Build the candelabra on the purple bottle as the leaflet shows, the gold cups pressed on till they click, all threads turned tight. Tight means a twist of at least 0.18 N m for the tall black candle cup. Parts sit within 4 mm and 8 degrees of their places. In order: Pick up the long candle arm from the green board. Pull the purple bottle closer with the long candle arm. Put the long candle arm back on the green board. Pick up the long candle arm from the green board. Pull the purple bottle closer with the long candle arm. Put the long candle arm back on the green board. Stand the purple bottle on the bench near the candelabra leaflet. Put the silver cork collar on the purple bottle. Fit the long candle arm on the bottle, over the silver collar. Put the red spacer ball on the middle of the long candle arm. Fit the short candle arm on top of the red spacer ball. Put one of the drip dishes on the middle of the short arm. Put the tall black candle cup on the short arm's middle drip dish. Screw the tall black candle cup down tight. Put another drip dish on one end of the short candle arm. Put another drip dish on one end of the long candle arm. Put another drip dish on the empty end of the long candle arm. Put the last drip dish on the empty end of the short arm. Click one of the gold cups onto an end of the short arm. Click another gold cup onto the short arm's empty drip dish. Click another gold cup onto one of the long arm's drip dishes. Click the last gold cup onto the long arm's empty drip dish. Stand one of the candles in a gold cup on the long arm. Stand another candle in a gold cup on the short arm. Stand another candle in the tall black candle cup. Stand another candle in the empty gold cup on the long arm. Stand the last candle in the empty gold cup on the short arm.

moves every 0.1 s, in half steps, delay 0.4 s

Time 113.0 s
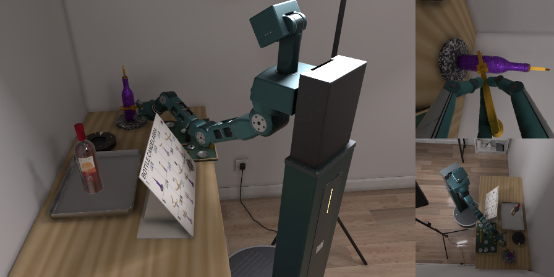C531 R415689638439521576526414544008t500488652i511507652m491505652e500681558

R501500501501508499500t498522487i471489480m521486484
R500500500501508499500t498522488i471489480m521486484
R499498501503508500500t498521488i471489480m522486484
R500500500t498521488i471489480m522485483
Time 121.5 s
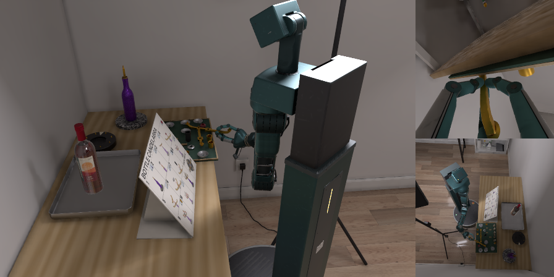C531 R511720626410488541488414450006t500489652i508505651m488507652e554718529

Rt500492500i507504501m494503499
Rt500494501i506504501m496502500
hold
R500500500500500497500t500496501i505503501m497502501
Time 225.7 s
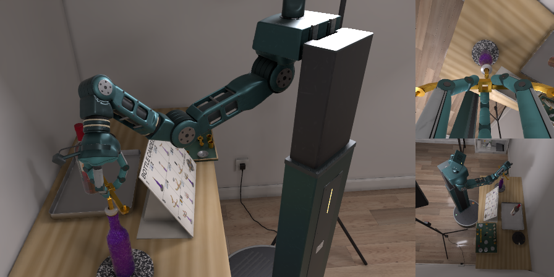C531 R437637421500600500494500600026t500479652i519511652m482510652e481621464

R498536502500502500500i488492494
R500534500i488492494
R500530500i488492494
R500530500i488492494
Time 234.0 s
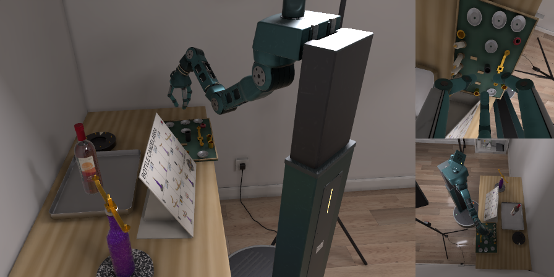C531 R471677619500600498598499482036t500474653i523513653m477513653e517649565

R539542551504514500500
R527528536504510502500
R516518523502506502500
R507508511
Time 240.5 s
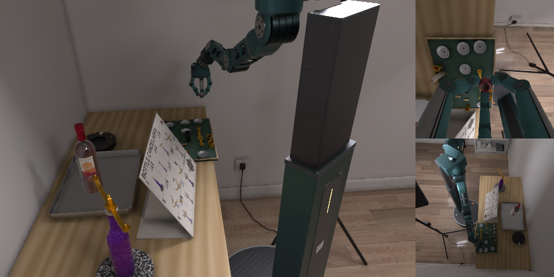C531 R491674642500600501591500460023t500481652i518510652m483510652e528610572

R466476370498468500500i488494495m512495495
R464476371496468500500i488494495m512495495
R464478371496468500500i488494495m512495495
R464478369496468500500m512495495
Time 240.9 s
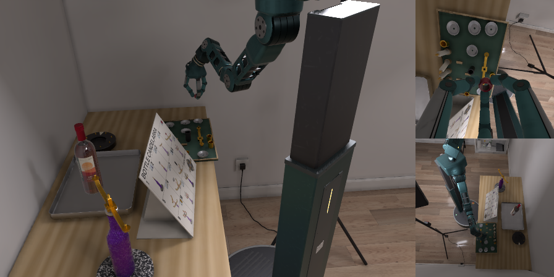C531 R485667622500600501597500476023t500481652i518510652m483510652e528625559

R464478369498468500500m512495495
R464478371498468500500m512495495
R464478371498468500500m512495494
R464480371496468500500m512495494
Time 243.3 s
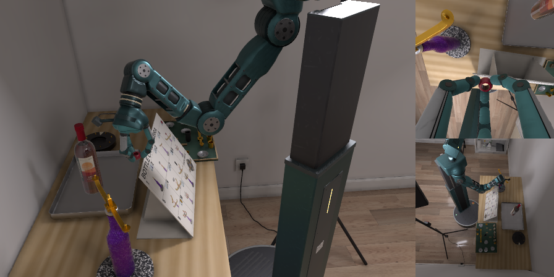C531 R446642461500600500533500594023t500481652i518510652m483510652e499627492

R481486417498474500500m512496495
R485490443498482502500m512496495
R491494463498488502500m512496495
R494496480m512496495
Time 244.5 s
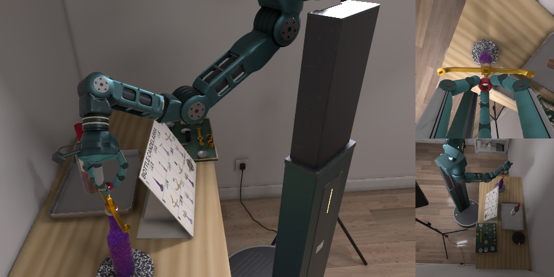C531 R437636421500600500491500600023t500481652i518510652m483510652e488605469

R498538502i488494494m512496495
R500536500i488494494m512496495
R500534500i488494494m512496495
R500530500i488494495m512496495
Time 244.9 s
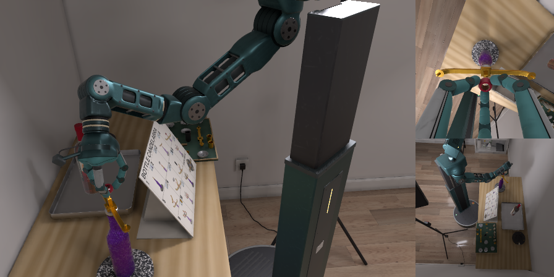C531 R436639421500600500491500600023t500481652i518510652m483510652e488606470

R500526502i488494495m512496495
R500520502i488494494m512496495
R500512500i488494494m512496495
Ri488494494m512496495
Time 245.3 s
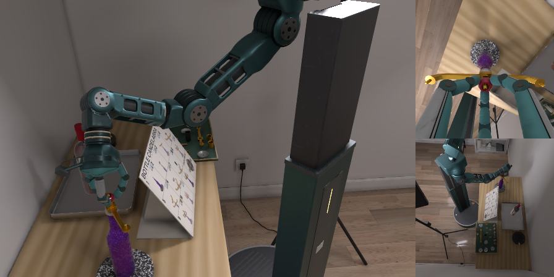C531 R436646421500600500491500600023t500481652i518510652m483510652e489608471

Ri488494495m512496495
Ri488494495m512496495
Rt500505498i493497497m507498497
Rt500501500i499499500m501500500
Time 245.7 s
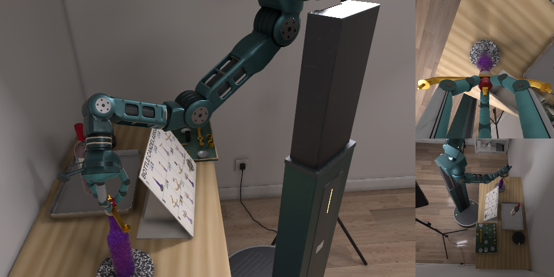C531 R436650421500600500491500600023t500481652i518510652m483510652e490609471

Rt500499500i501500500m499500500
Rt500498500i501501500m499501500
Rt500498500i502501500m498501500
Rt500497500m498501500
Rt500495500i504502500m496502500
Ri502501500m498501500
Ri502501500m498501500
hold
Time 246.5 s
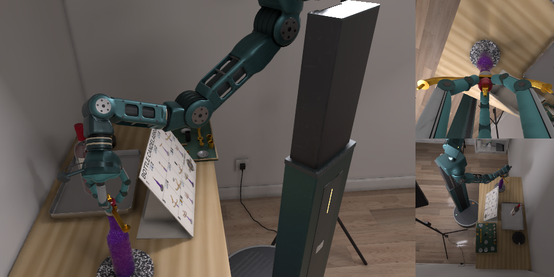C531 R436650421500600500491500600029t500478653i520512653m480511652e490609471

R500492500
R500474502
R503454512500504500500
R511438533498514500500
R522440564498526498500t500499500i501501500m499501500
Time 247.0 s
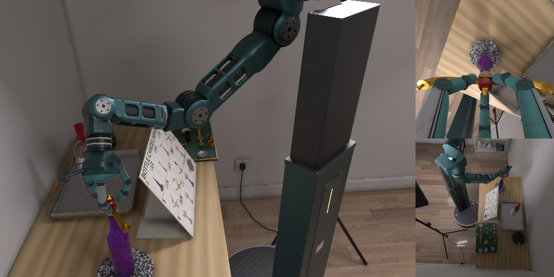C531 R436650421500600500491500600036t500474653i523513653m477513652e490609471

R533456599498540498500
R539478621500550498500
R540498631502554498500
R540510631502552498500
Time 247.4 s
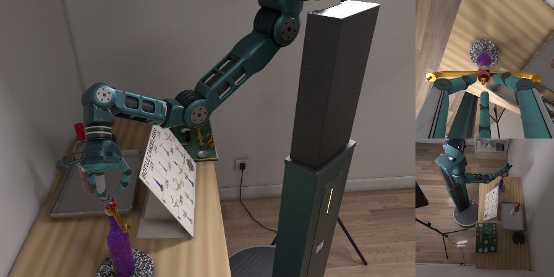C531 R437642424500600499495501600036t500474653i523513653m477513652e490610472

R540520631502552498500
R538526629502552498500
R536532629504550498500
R534536630504548498500
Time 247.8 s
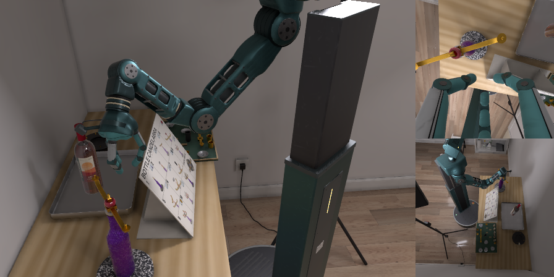C531 R444636447499600498527502596039t500473653i524514653m476514652e495622484

R534540630502548498500
R534544628502548498500
R534546628502548498500
R533546626502548498500
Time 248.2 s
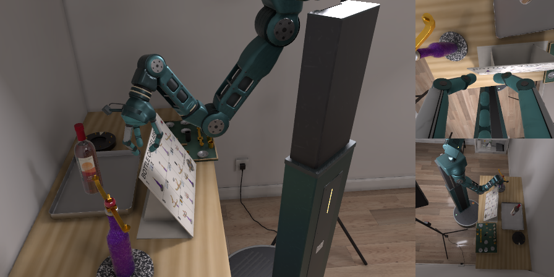C531 R452640473499600498560502580039t500473653i524514653m476514652e506633497

R531548624502546498500
R531550624504546500500
R531552624504546500500
R531554624502546500500
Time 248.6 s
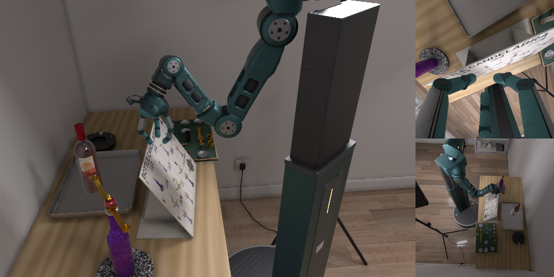C531 R459649500500600498583501555039t500473653i524514653m476514652e518640508

R529556622502546500500
R529558622502546500500
R531560622504546500500
R531560620504544500500
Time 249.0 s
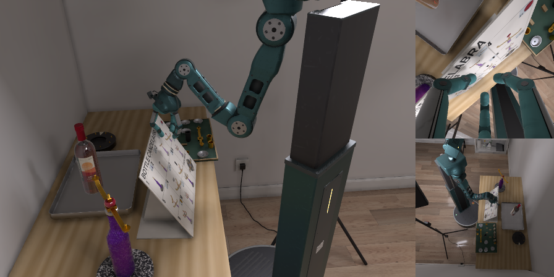C531 R465659525500600499597500525039t500473653i524514653m476514652e530644514

R529562618502544500500
R529564620502544500500
R529564620502544500500
R529566618504544500500
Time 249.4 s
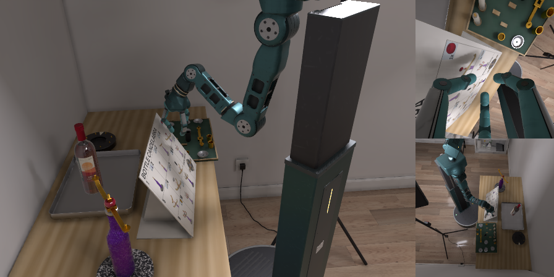C531 R472670550500600499600500492039t500473653i524514653m476514652e537645516

R529568618504544500500
R528568614502542500500
R528564610502540500500
R525558600502536500500
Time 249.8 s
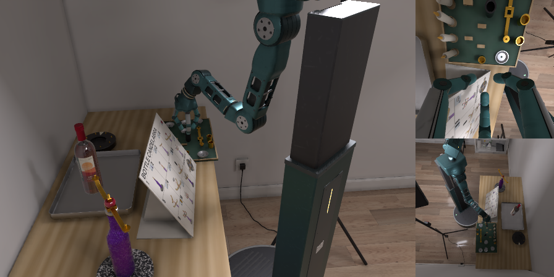C531 R478683574500600499592499462039t500473653i524514653m476514652e537644522

R520548585504530500500
R514536565504524500500
R510526543502516500500
R506516526502510500500
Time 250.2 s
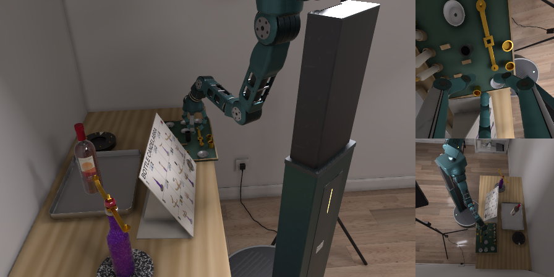C531 R484697597500600499577499436039t500473653i524514653m476514652e534641532

R503508512
R500502504
hold
hold
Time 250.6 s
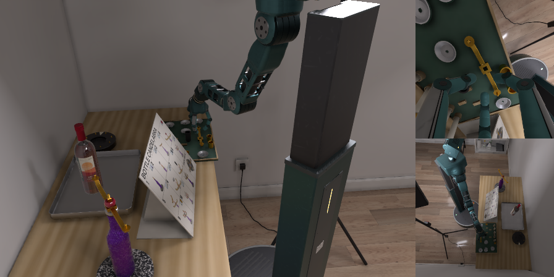C531 R488705612500600499564499423039t500473653i524514653m476514652e531636542

R500512500
R498526500
R498540500
R498546502
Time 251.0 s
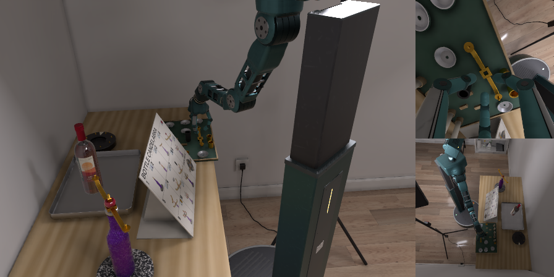C531 R488706613500600500562500422039t500473653i524514653m476514652e531635543

R500542502
R500532500t500503500i497498500m502499500
R500522500t500505500i495497500m504498500
R500514500t500505500m504498500
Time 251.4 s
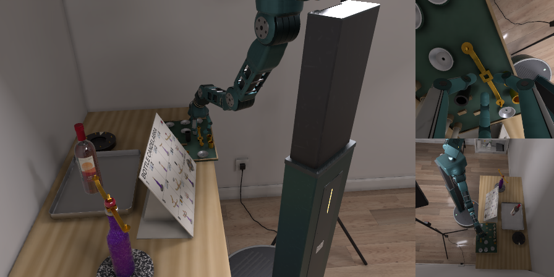C531 R488712613500600500563500422039t500473653i524514653m476514652e530634544

R500504500t500505500i495497500m504497500
Rt500505500i499500500m501500500
R500502500t500501499i497498499m502499499
Rt500504498i493496497m507496497
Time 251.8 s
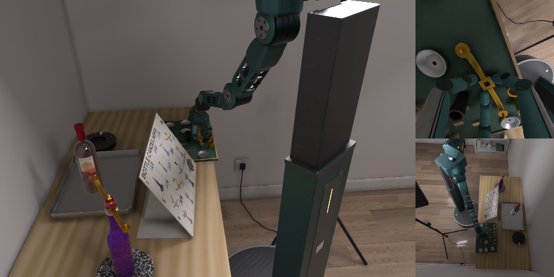C531 R488719613501600500563500422032t500476653i521512653m478513653e528632548

Rt500507496i489494495m511494495
Rt500509496i487493494m512493494
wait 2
R498490500i489494495
R498478500
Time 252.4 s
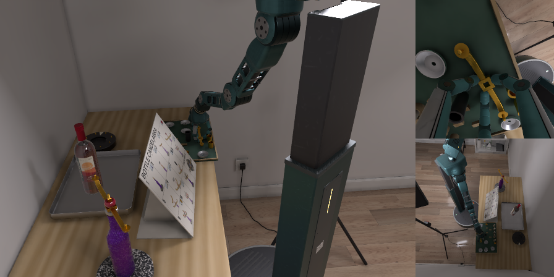C531 R488719613500600500563500422028t500479652i519511652m480512652e528632548

R500468500
R502468500
R502472500
R500480500
hold
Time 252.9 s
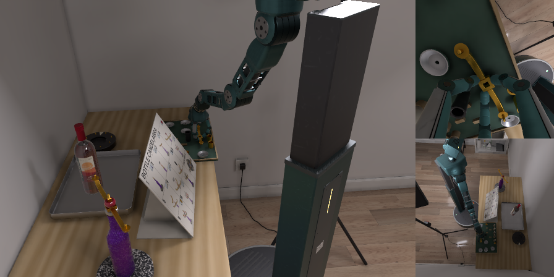C531 R488716614500600500563500422027t500480652i519511652m480512652e528633547

R500496500
R500498500
hold
R500498498
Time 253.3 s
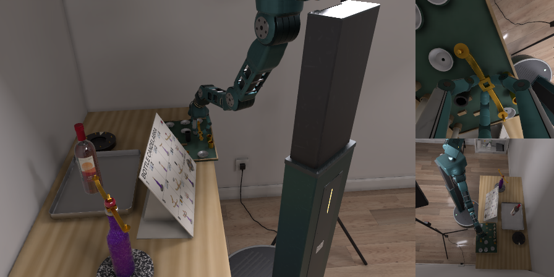C531 R488711613500600500563500422027t500480652i519511652m480512652e530634544

R500480498
R499458492500498500500
R494434474502492502500
R490420451500484500500
R486416429500478500500
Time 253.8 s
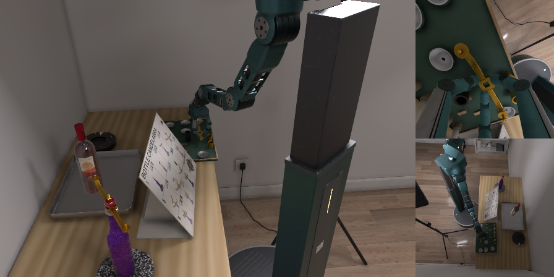C531 R488711613500600500563500422027t500480652i519511652m480512652e530635544

R485422417500474500500
R482430407498472500500
R479436403498470500500
R479440401498470500500
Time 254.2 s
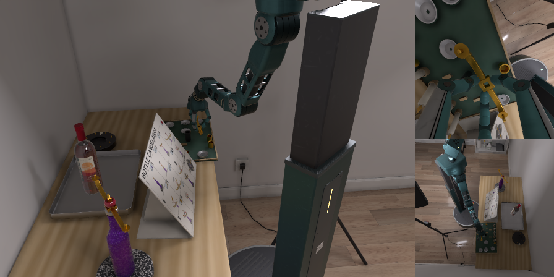C531 R487699608500600501567501426027t500480652i519511652m480512652e532638538

R479442399498468500500
R479444397500468498500
R477446398500468498500
R477448398498468500500
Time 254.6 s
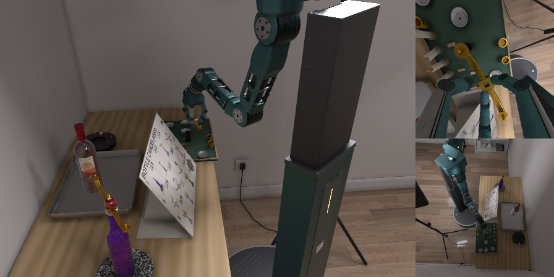C531 R483683590499600502580502440027t500480652i519511652m480512652e536642527

R475450396498466500500
R474452394498466500500
R474454394498466500500
R472456392498466500500
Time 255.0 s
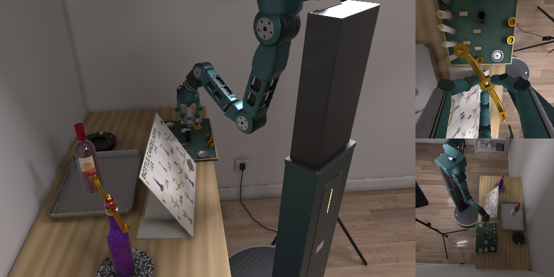C531 R479672569499600502591502459027t500480652i519511652m480512652e538644520

R470458392500464498500
R468462392500464498500
R468466390498464498500
R468470390498466500500
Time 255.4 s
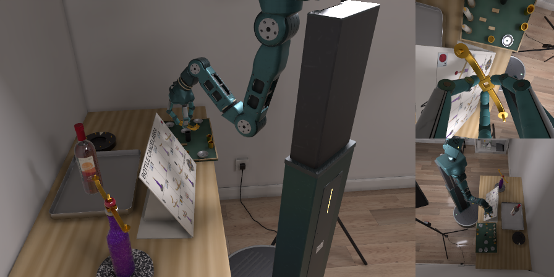C531 R474662548498600502598502481027t500480652i519511652m480512652e537645516

R466472389498464500500
R466474389498464498500
R464476389498464498500
R464478389498464498500m510493495
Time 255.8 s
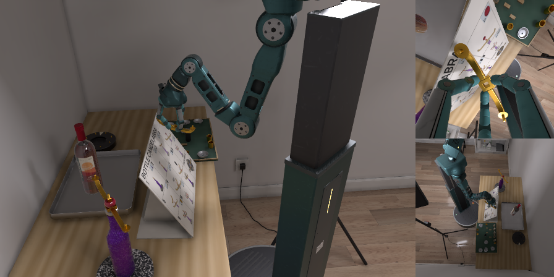C531 R468654526499600503600501506027t500480652i519511652m480512652e531644512

R464480389498466500500m510493495
R464482389498466500500m510493495
R466482389498466500500m511493495
R466482389498466500500
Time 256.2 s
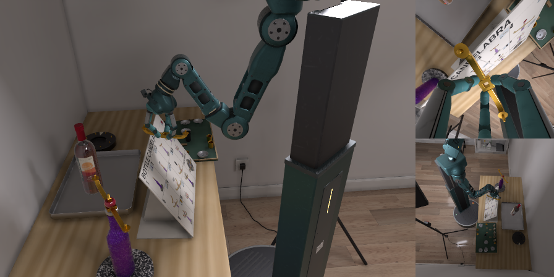C531 R462648503499600502595500531027t500480652i519511652m480512652e521641507

R466484387498466500500m510493495
R466484389498466498500m510493495
R466484389498468500500m510492495
R466484389498468500500m510492495
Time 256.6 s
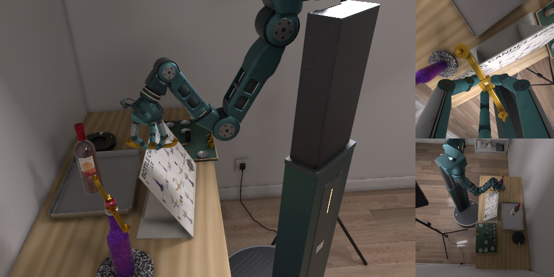C531 R454645480499600502585500553027t500480652i519511652m480512652e512637498

R468484388498468500500m510492495
R468484390498468500500m510492495
R468486394498470502500m510492495
R472488408498474502500m510492495
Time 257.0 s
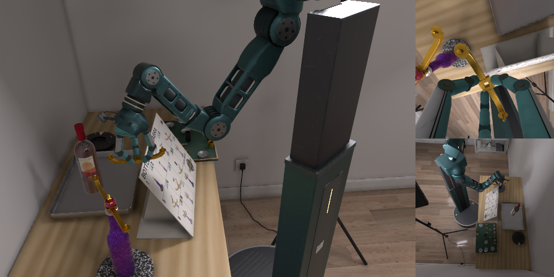C531 R447641457500600501569499572027t500480652i519511652m480512652e504629487

R477488424498478500500m510492495
R483490445498484500500m510492495
R489494467498490502500m510492495
R495498484498494502500m510492495
